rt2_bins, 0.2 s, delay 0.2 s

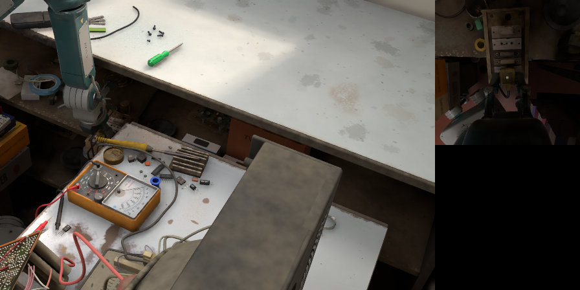R 382 253 668, 19 37 -91, 87 -49 -1, 26. Camera 422 -893 1711, 16 71 -68, 99 -14 9

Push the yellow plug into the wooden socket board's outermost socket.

0 128 128 124 128 128 128 196
